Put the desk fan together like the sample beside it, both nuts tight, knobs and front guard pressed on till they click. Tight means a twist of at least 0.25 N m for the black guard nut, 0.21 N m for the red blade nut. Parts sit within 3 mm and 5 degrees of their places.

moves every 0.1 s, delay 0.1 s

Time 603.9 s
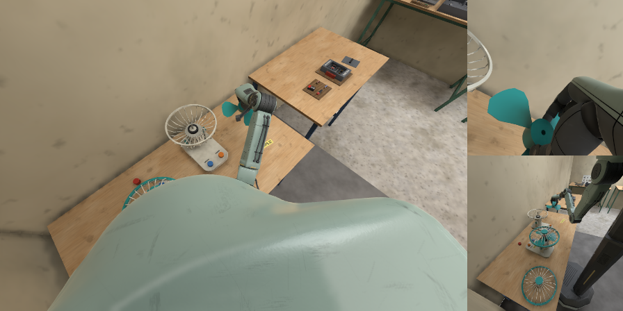C563 R508663404503595531457473586025t519526648i520585650m508554576r487551567e504654288

R452484490499485498500
R451489490498485499500
R450493489497485499500
R451496489493486499500
R452498489489487498500
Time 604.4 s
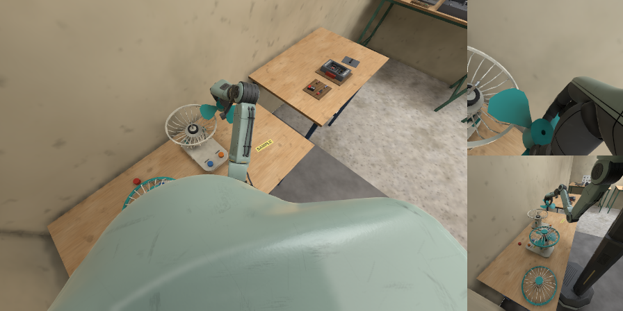C563 R482656398498596529433477571025t519526648i520585650m508554576r487551567e498653292

R454500490488487497500
R455503489487488497500
R455506487488489497500
R456509486490489497500t503526493
R466513489493491498500
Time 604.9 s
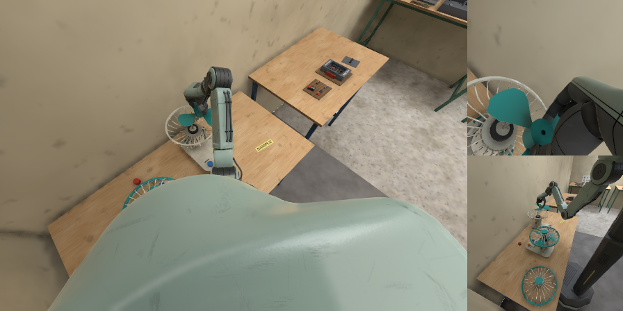C563 R456657391499600507417496556025t519526648i520585650m508554576r487551567e489647302

R480516493497494500500
R492511497
hold
R501500500500500500500
hold
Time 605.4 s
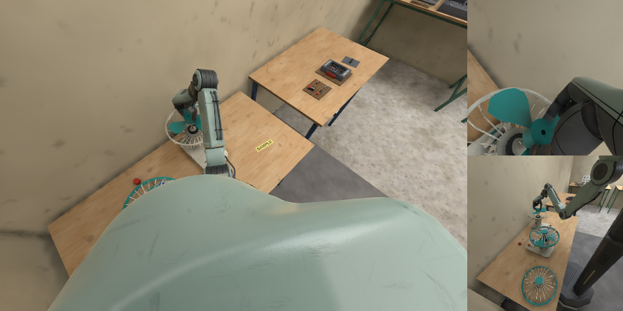C563 R446663388501600500412500548024t520526648i520585650m508554576r487551567e485647302

hold
R500501500500502500500
R500503500500503499500
R500505500500503499500
R500506500500503499500
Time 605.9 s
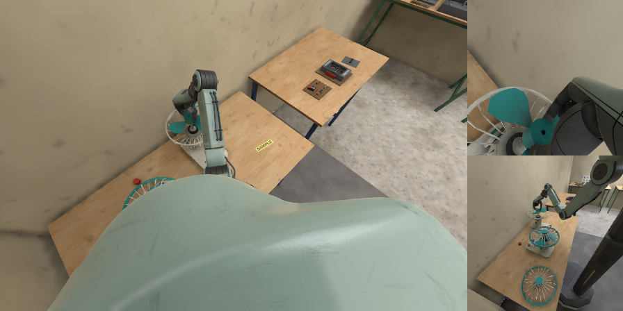C563 R446664388501600500413501550024t520526648i520585650m508554576r487551567e485647302

R500506500501503499500
R500504500
R500504500
R500505500
R500505500
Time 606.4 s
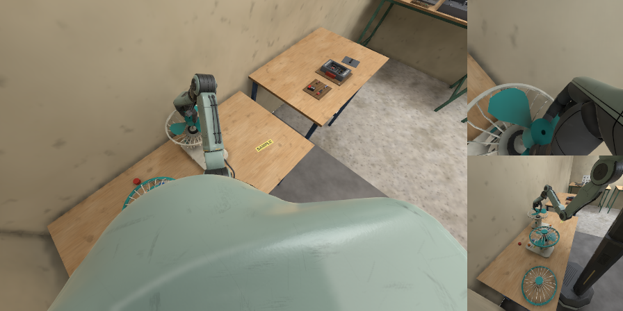C563 R446667388503600501415502553024t520526648i520585650m508554576r487551567e484648300

R500505500
R500505500
R500505500
R500505500
R500505500
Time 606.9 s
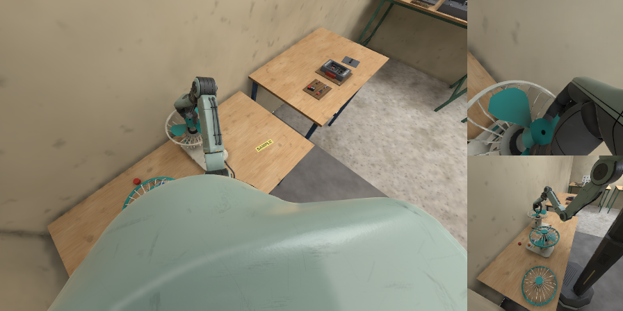C563 R446670388503600501415502553024t520526648i520585650m508554576r487551567e485649299

R500505500
R500505500
R500505500
R500505500
R500505500
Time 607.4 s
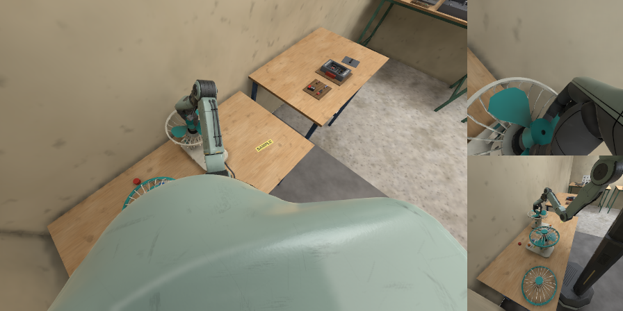C563 R446673388503600501415502553024t520526648i520585650m508554576r487551567e485650298

R500505500
R500505500
R500505500
R500505500
R500505500
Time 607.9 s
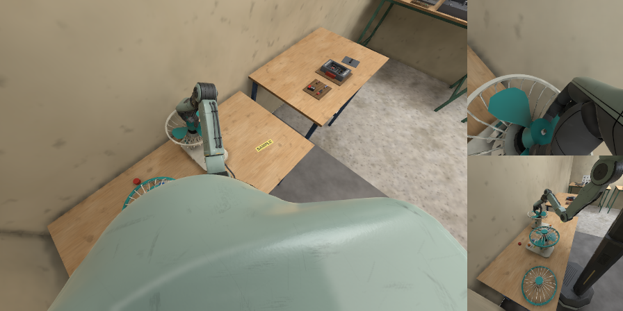C563 R446676388503600501415502553024t520526648i520585650m508554576r487551567e485650297

R500504500
hold
hold
Rt502521495i503480495
Rt501508499i501492499
Rt500499500i500501500
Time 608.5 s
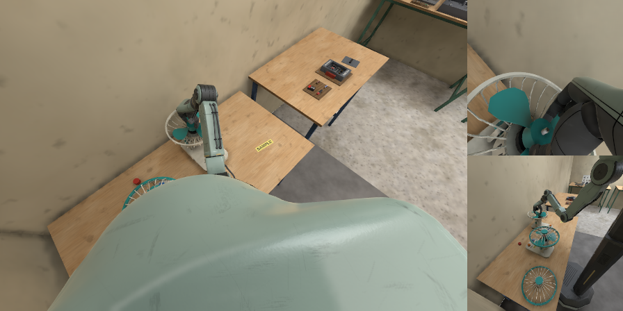C563 R446678388503600501415502553025t520526648i520585650m508554576r487551567e485651296

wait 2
Rt500499500i500501500
Rt500498500i500502500
Rt500494500i500506500m500499503r500499503
Ri500507500m500498508r500499506
Ri500505500m500498509r500499506
Rm500500508r500499507
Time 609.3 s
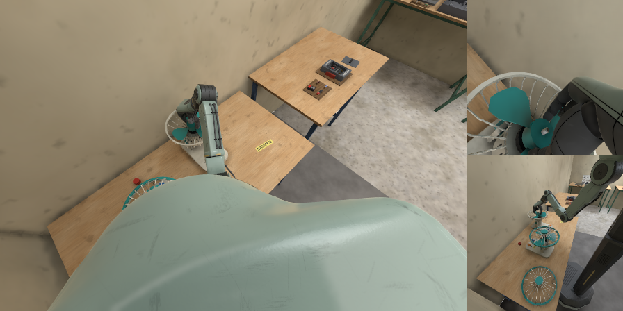C563 R446678388503600501415502553034t520519649i520592650m508553580r487550570e485651296

Rm500500506r500499506
R500499500r500499505
R500492500r500499503
R500484500
R500481500t499501500
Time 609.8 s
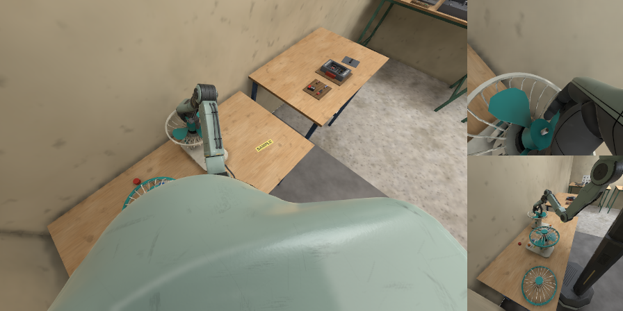C563 R446676388503600501415502553037t520517649i520594650m508552589r487549579e485650297

R500482500499500500500
R500489500
R500496500
hold
hold
Rt500499500i500501500m500500501
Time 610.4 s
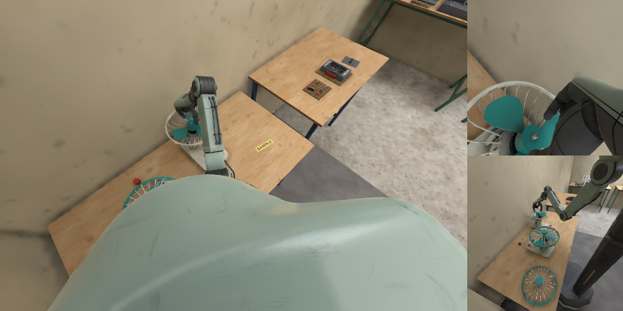C563 R446669388503600500415502553036t519518649i520594650m508552589r487548580e484649299

Rt500493501i502508502m499501512
Rt500483502i505518502m498512536
Rt500475500i508525500m499545554
Rt500477498i507521497m501562546
Rt500486497i506512497m502551523
Rm501531503
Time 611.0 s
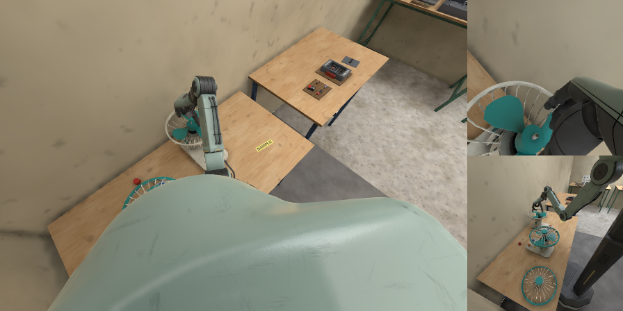C563 R446669388503600500415502553094t519493649i527620651m507591646r487548580e484649299

Rm500516499
Rm500510499
hold
hold
hold
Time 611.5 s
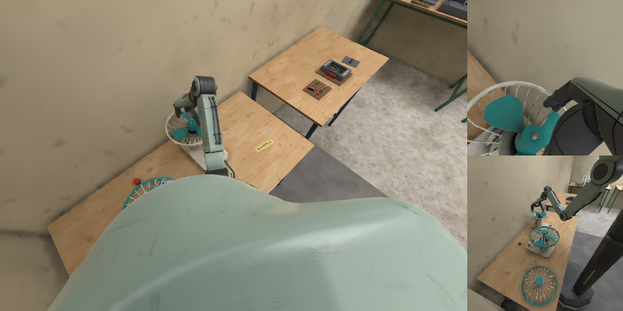C563 R446669388503600500415502553115t519487647i530621651m508626650r487548580e484649299

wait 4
R492494496501497500500t500508501i501499499m500496500
R482488491503494501500t500511501i501496499m500492500
R470487484505490502500t500513501i501494499m500490500
R461490478507487504500t500511500i500494498m500489500
R460493476509486505500t500511500i500493499m500490500
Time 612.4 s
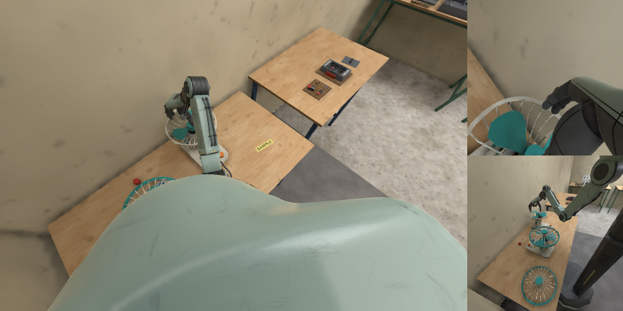C563 R436665383500600506410497543096t519500649i531614650m508617650r487548580e482649298

R463496477510486506500t500511500i500492500m500489500
R464499478510486506500t500511500i500490500m500489500
R463502477509485506500t500511500i500489500m500489500
R462505477506484504500t500510500i500489500m500489500
R461509477504483502500t500509500i500489500m500489500
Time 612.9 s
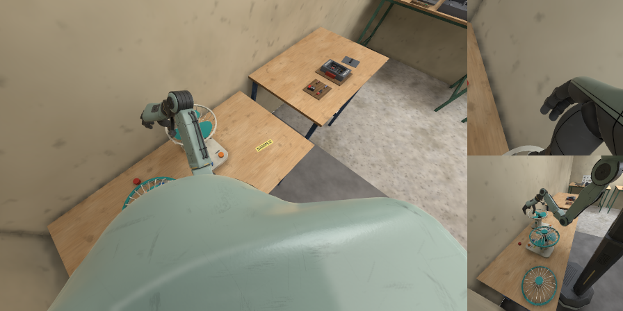C563 R414664371487596523403483514063t519517649i531599650m508599650r487548580e478654288

R460513477502482501500t500508500i500490500m500489500
R460517476500482500500t501500500i500499500m500499500
R462520476500482499500t501508498i499495499m500496499r500500498
R464524475500482499500t500499500i500497500m500498500r499500500
R466528474499483498500t500501500i500498500m500499500r500500501
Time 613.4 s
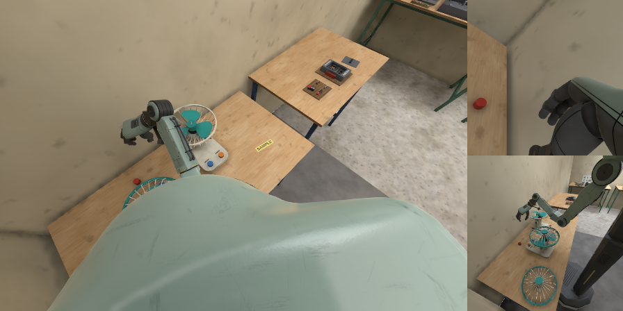C563 R392673358480596520403484480043t520527648i530589649m508589649r487548579e471653287

R468530473498484497500t500510498i500495499m500495499r500500499
R470532472496485495500t500501500i500499500m501499500r500500501
R473533471495487492500t500506499i500496500m500496500r500500499
R476534471494488490500t499494501i500501501m500501501r500500501
R479537471494490490500t500496501
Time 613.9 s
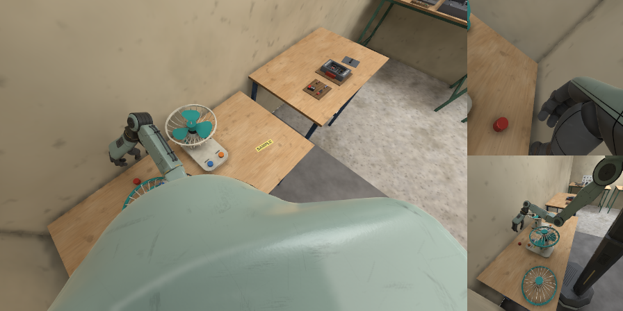C563 R375691342487599508412492454034t520531648i530584650m508585649r486548579e461649288

R483539472496492491500
R487540475497494493500
R492533484498496496500
R497525493
R500513498500499500500
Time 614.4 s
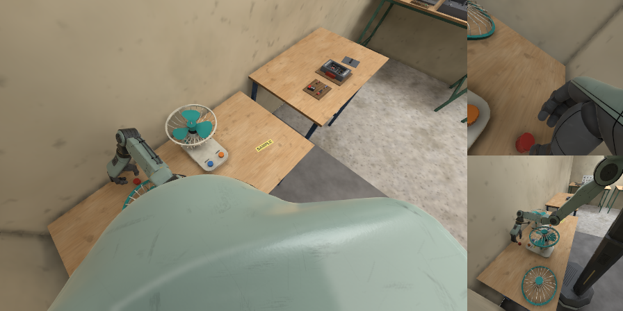C563 R368711330500600500417500444040t520526649i530586650m508586650r486548580e450644290

hold
hold
hold
R501509499
R502517498
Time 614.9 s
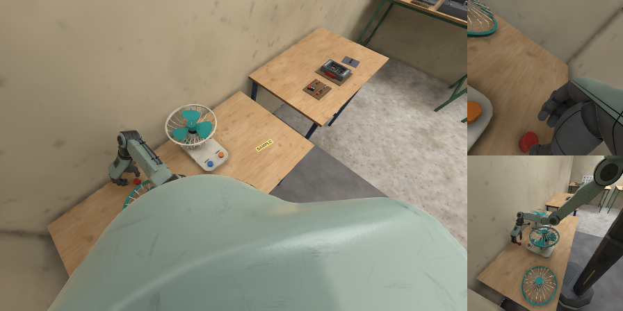C563 R368713329500600500418500443040t520526649i530586650m508586650r486548580e450644290

R501519498
R500517499
R501513499
R501510499
hold
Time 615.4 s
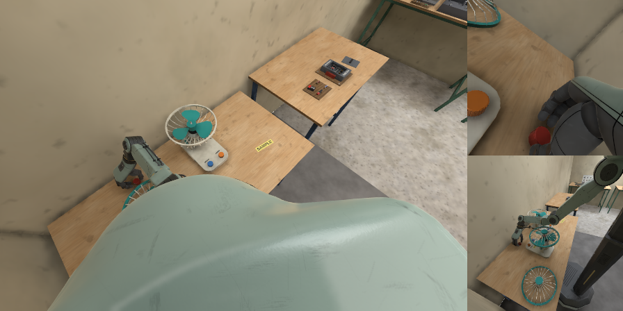C563 R369723328500600500418500443040t520526649i530586650m508586650r486548580e449643290

R500501500
hold
hold
Rt500504500i500496500m500497500
Rt500507500i500493500m500493500
Rt500510500i500490500m500490500
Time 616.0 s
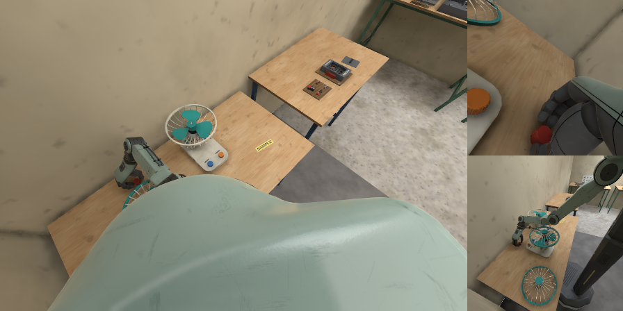C563 R369723328500600500418500443037t520528649i530583650m508584650r486548580e449643290

Rt500511500i500489500m500489500
Rt500503500i500494500m501500500
Rt500501499i500499499m500498499
Rt500509497i499497498m500495497r500500499
Rt501516496i499494498m499491497r500500496
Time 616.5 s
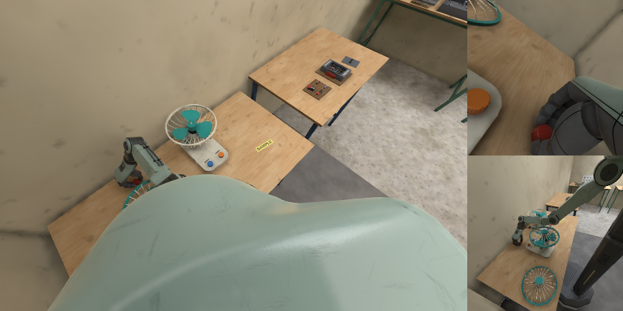C563 R369723328500600500418500443025t520532649i531575650m508579650r486548580e449643290

hold
Rr500500496
Rt501513496r500500497
Rr500500497
Rr500501497
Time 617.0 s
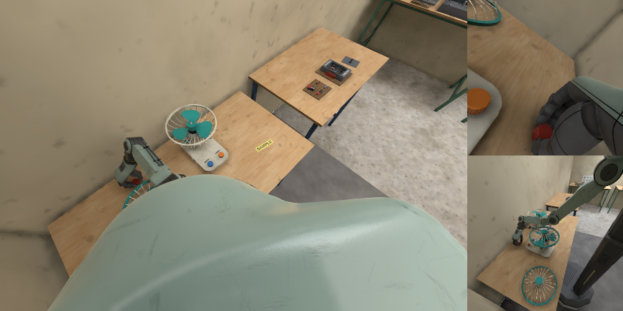C563 R369723328500600500418500443023t520534649i531575650m508578650r487548574e449643290

hold
Rr500501497
R500498500
R500491500i499494498r500501497e500491500
R500483500e500482500
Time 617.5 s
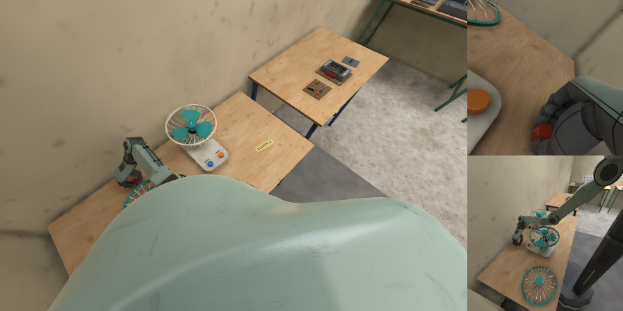C563 R369723328500600500418500443023t520534648i531575650m508578650r486550570e449643290

R500477500e500479500
R500475499r500501499e501481499
R500476500e501481499
R500482500e499479501
R500490500e498480502
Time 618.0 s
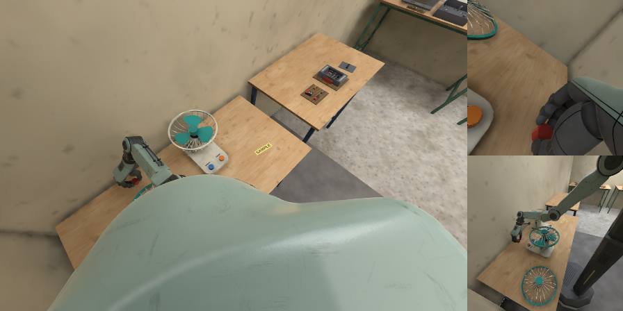C563 R369722328500600500418500443023t520534648i531574650m508578650r486551568e449645290

hold
hold
hold
hold
hold
R503488503
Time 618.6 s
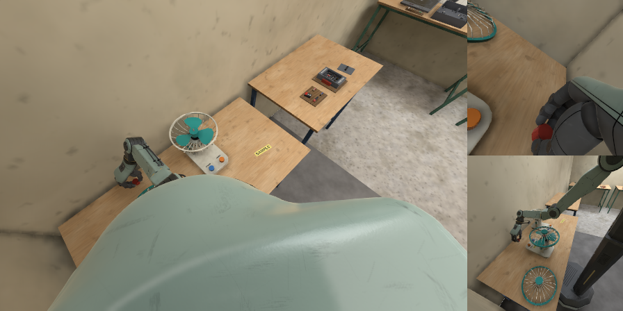C563 R369724328500600500418500443023t520534648i531574650m508578650r486551568e449643290

R507477506501501502500
R514471511503502505500t501514496i499494498
R520469515505503506500t501516496i499493498m500491497
R524468519506504508500t501518495i499492497m500490496
R528469523508505510500t501519495
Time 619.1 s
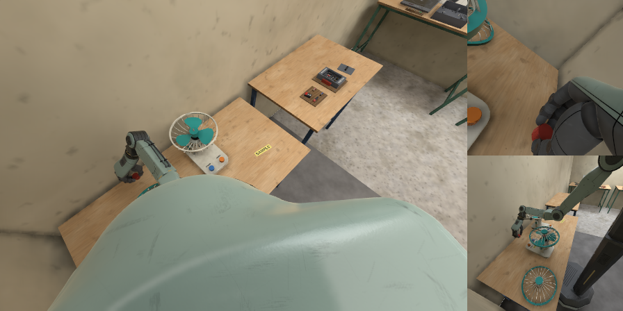C563 R374712333494600505416497445022t520534648i531574650m508578650r486551568e457649286

R532471526509505510500
R534471527509506509500
R535472528507506507500
R536474529504506503500
R536475531502506500500
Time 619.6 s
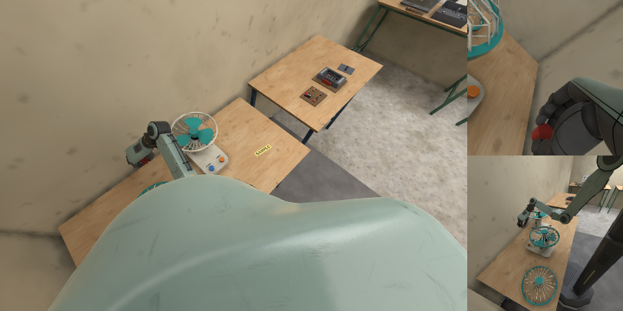C563 R391695347478595521412490453022t520534648i531574649m508578650r486551568e471656281

R536476531501507499500
R537477531500507498500
R538479531500507498500
R539481531498507497500
R540483532494507494500
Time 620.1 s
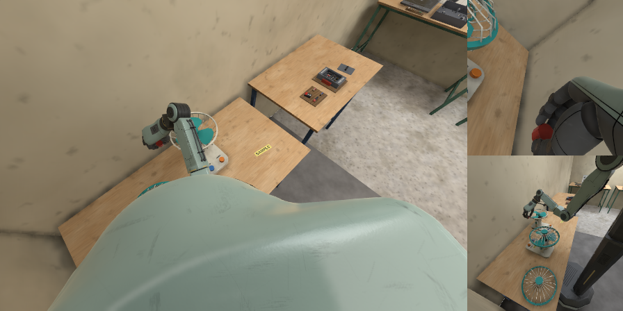C563 R412682363481595526407491464022t520534648i531574649m508578650r486551568e477654287

R540485533491508493500
R540488534488508492500
R541493532487508492500
R541498532488508494500
R535506526491506496500
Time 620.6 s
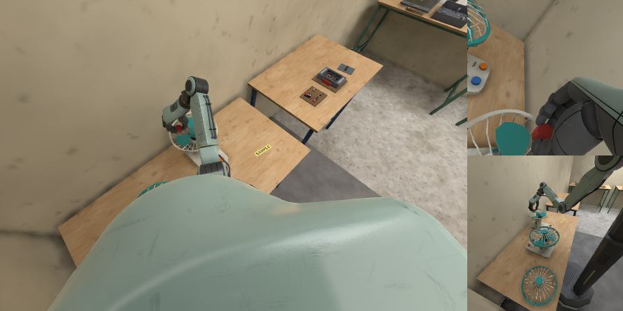C563 R435675380496599509402498479022t520534648i531574649m508578650r486551568e481644306

R522514515496503498500
R510515506499502499500
R502508501500501499500
Rt501517496i499493499m500491497
Rt501513497i499495499m500493498
